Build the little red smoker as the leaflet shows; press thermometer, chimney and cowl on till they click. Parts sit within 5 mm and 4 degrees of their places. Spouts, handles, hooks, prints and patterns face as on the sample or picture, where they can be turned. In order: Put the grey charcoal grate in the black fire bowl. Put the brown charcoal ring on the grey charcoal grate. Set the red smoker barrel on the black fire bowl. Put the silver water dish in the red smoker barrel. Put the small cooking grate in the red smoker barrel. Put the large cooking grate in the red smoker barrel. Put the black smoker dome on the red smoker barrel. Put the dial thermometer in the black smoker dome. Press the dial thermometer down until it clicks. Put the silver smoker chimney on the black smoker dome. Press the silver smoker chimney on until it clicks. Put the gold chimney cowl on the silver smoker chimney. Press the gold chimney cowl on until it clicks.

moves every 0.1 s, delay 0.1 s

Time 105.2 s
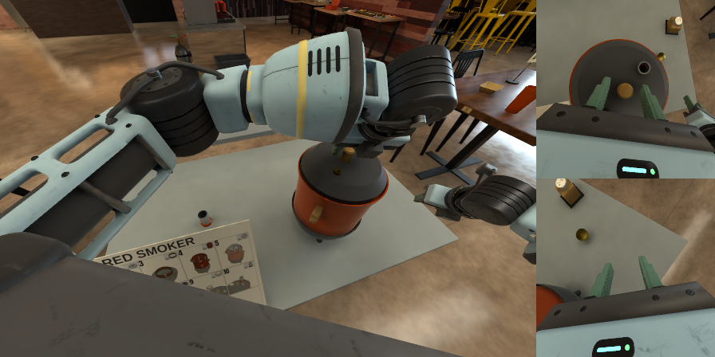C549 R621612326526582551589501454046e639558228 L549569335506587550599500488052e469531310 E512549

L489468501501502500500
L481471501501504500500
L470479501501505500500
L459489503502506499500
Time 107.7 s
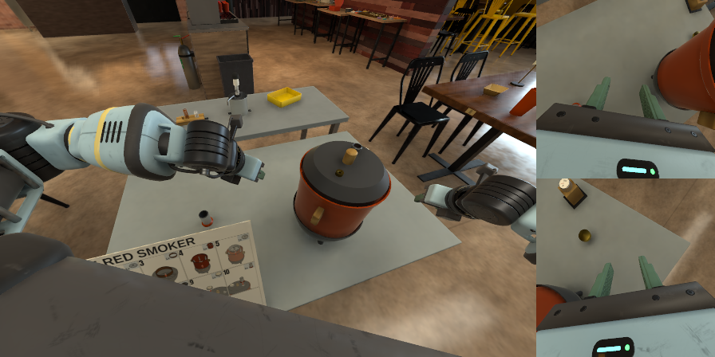C549 R621611326526582552589500454046e639558227 L491591337527582551589500454052e400546308 E512549

R502502501 B524477544
B528473553
B532470559
B535467564
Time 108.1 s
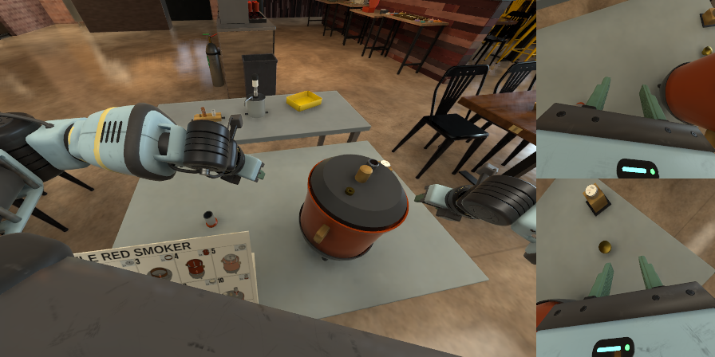C549 R621611326526582552589501454046e638558224 L490591337526582551589500454052e399546309 E512549

L501501501 B535467565
B535467566
B534469562
B531472557
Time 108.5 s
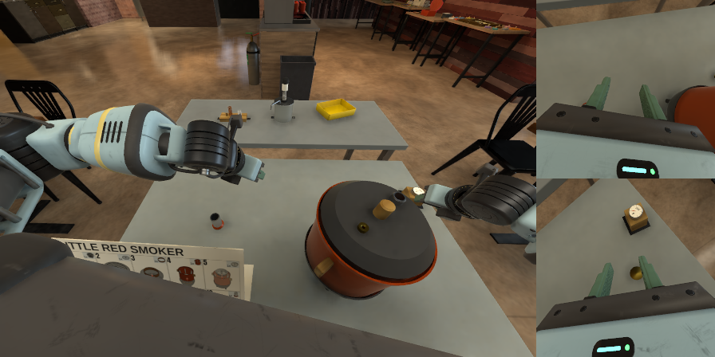C549 R621611326526582551589501454046e637558223 L490592337526582551589500454052e399546309 E512549

B526475549
B521479541
B516485530
B510491518
